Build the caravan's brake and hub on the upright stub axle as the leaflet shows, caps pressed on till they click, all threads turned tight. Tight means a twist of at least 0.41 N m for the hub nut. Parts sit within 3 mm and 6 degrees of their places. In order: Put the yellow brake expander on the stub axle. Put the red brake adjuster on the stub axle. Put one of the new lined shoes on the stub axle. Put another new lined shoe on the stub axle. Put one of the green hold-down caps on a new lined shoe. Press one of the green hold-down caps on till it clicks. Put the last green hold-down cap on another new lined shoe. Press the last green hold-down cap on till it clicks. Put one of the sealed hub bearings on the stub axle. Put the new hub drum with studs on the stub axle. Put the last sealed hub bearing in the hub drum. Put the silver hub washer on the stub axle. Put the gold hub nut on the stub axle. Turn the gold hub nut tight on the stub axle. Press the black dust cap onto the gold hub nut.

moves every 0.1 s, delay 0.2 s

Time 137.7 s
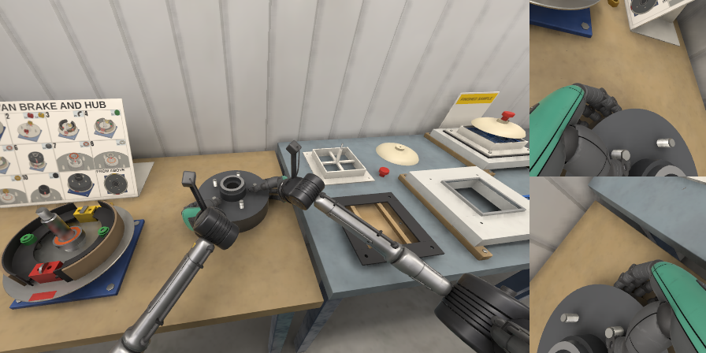C540 R494604369415541533551548572059t505521623i523592625m506598625r489599620l472588608e583587276 L461606350515543589588453508057t507478623i522409625m505403625r488403621l473412608e435603242 E492532

R480476488t512535488m499472497r499490502l501491502 L517476504r500509501l500508502
R479477488 L516477503
R479479489r500491502l501491502 L516478503
R480481489
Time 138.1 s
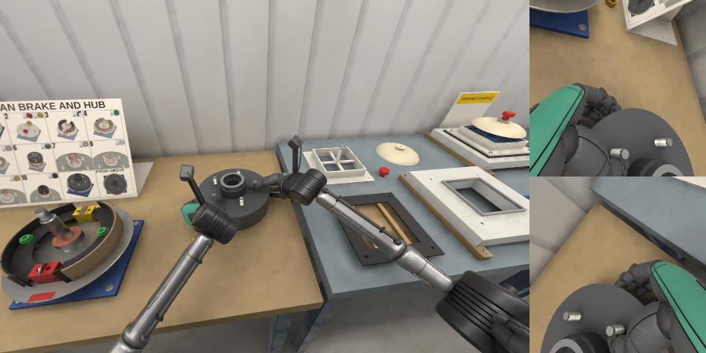C540 R494601369415541532550549571059t505523623i522593625m505599625r488601620l472589608e583586277 L461603350516542589588452507057t507477623i523408625m505402625r488401620l472410608e435603243 E492532

hold
Rr500491502l501491502
hold
L516485503
R480483488 L515483503
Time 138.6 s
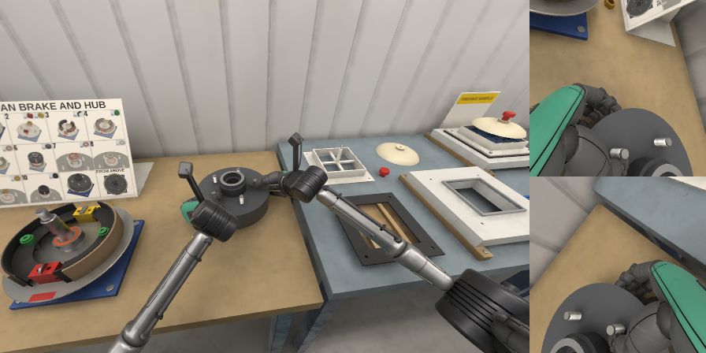C540 R494600369415541532550549571059t505524623i522594624m504600625r488602621l472590608e583586278 L461602350516542589587452507058t507477623i523408625m505401625r487400620l472410608e435602244 E492532

R480480488 L515480503
R480475488 L515475503
R479471488 L515472502
R479466489e497493509 L514467502
R479463488 L514463502
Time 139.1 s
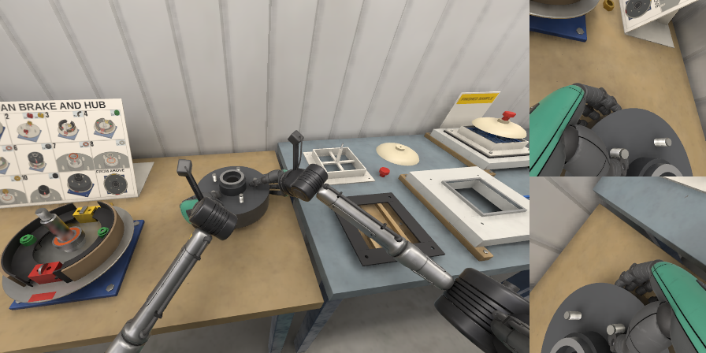C540 R494598369415541532550549571059t505524623i522594624m504600625r488602621l472590608e583585278 L461600350516542589587452507058t506477623i523408625m505401625r487400620l472409608e436602244 E492532

R479458487500495508500r500491502l501492502 L512459502508507494500e499495510
R478457486500496508500 L511458501508509494500e497495511
R477454485500497509500 L508455502508510494500e497495511
R477454484500499509500 L507456501507511494500e497494510
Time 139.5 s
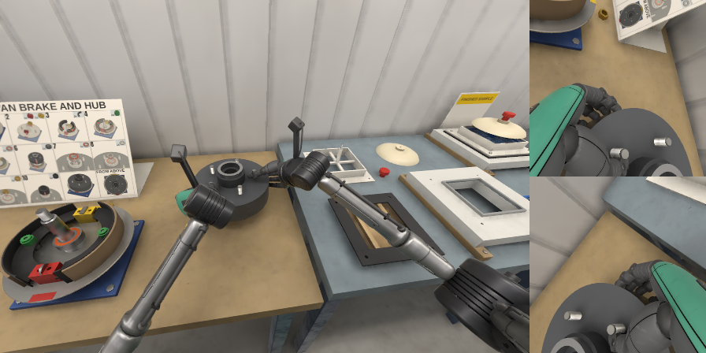C540 R493589369415541533551549571058t505524623i522594624m504600625r488602621l472591607e583582281 L460591350516542589587452507058t506478623i523408625m505401625r487400620l472410608e436601247 E492532

R476454483501500508500 L506455501507512494500e496494509
R476454482501500508500 L505456500508512494500e494493510
R477455481501501508500 L505456500508513494500e484490513
R477455482501501508500 L505457500507513494500e482487514
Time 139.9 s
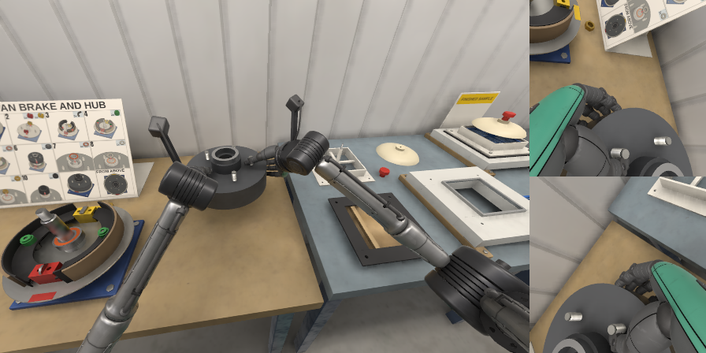C540 R491575367418541539556549567058t504525622i523594624m504600625r488603621l472592607e579579286 L457577350524541588587451499058t507478623i523408625m505401625r487400620l472410608e432598253 E492532

R476455482501501508500 L505457500507513494500e488489512
R477456482501501508500 L505457499507514495500
R477460482502500508500 L506460498507513495500
R477463483502500508500 L506464497507512494500
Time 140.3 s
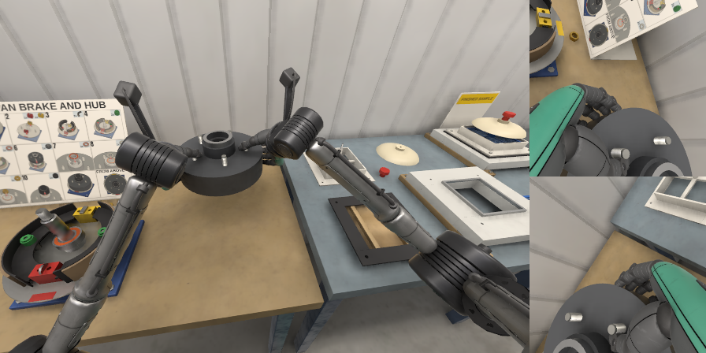C540 R488562364422540548562549561058t504525622i523594625m504600625r488603621l472592607e573576292 L453565351533540586586451490059t507478623i523408625m505401625r487400620l472410608e425592258 E492532

R477468483502499508500 L506470497507512494500
R477474484502499508500 L506475496506511494500
R478480485 L508481496506509494500
R479485487501496507500 L510486496506508494500
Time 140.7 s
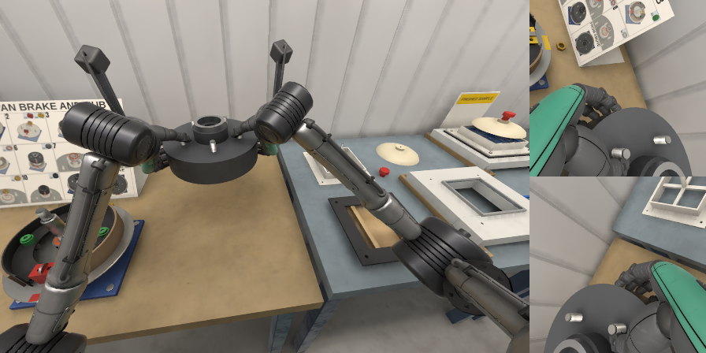C540 R485554361425539554566548557058t504525622i523594625m504600625r488603621l472592607e568574295 L450557350539539583585451483059t507478623i523408625m505401625r487400620l472410608e423590260 E492532

hold
R484486490502495508500 L515488497
hold
hold
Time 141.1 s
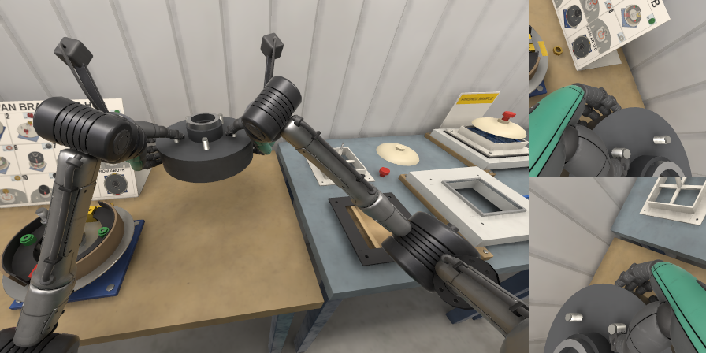C540 R483553360427540556568548555057t504525622i523594625m504600625r488603621l472592607e565573296 L447556350542538582585451480059t507478623i523408625m504401625r487400620l472410608e422590259 E492532

hold
B499502499
B498506497
B496510494
B495514492
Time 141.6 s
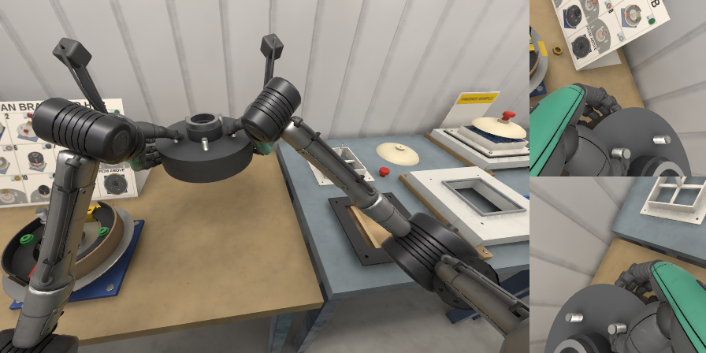C540 R483553360427539556568548555057t504525622i523594625m504600625r488603621l472592607e564573295 L447556350542538582585451480059t507478623i523408625m504401625r487400620l472410608e421590259 E492532

B493518490
B492522488
B491526485
B490529483
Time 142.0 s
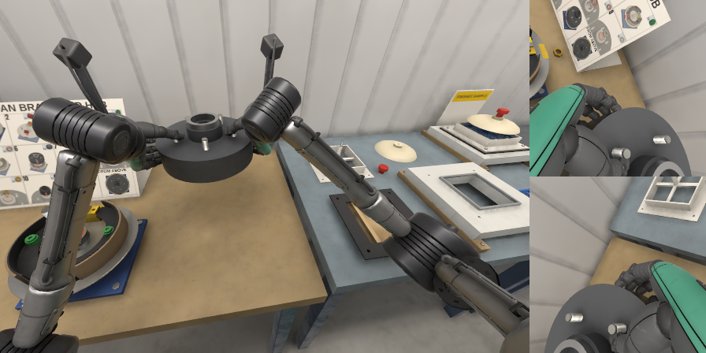C540 R483553360427539556568548555057t504525622i523594625m504600625r488603621l472592607e564573295 L447556350542538582585451480059t507478623i523408625m504401625r487400620l472410608e421590259 E492532

B488532481
B487536479
B486540477
B485542476
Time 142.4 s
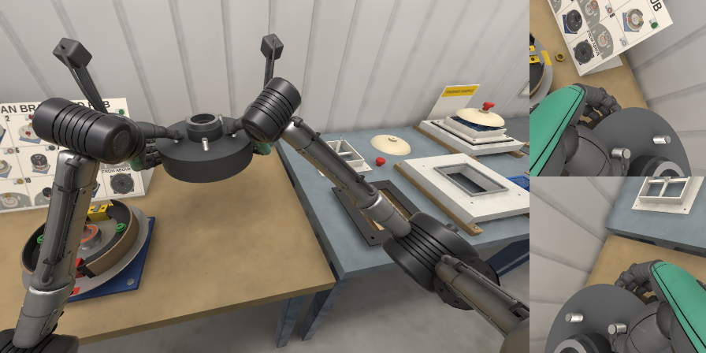C540 R483553360427539556568548555057t504525622i523594625m504600625r488603621l472592607e564573295 L447556350542538582585451480059t507478623i523408625m504401625r487400620l472410608e422590259 E492532

B484545475
B483547473
B482549471
B482551471
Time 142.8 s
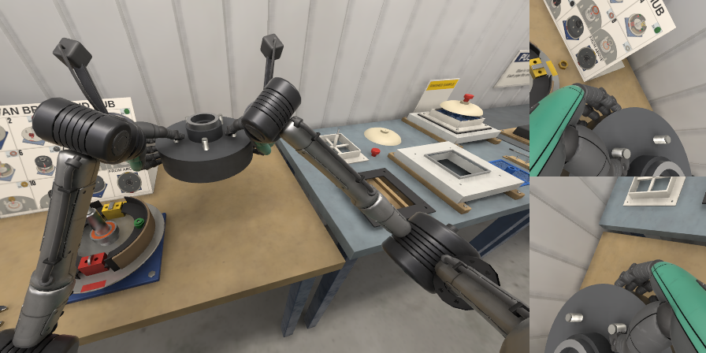C540 R483553360427539556568548555057t504525622i523594625m504600625r488603621l472592607e563573293 L447556350542538582585451480059t507478623i523408625m504401625r487400620l472410608e420590258 E492532

B482553470
B481555469
B480556468
B480556468
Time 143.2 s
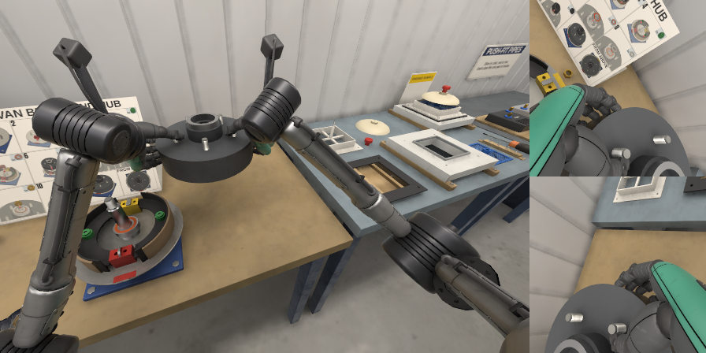C540 R483553360427539556568548555057t504525622i523594625m504600625r488603621l472592607e563573293 L447556350542538582585451480059t507478623i523408625m504401625r487400620l472410608e419591258 E492532

B481556468
B481557467
B480557467
B480556468
